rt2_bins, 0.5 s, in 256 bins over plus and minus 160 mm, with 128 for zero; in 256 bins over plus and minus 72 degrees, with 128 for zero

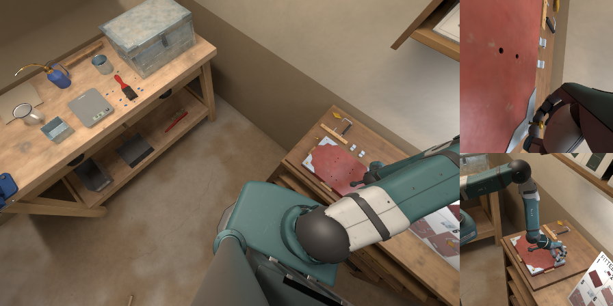R 468 -359 59, 1 -69 -72, 99 10 -8, 0, tips 18 35 106, 19 54 107, 6 43 68. Camera -9 196 907, 33 15 -93, 41 -91 0

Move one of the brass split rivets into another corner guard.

0 126 127 127 141 124 116 254 128 129 127 128 126 128 128 128 128
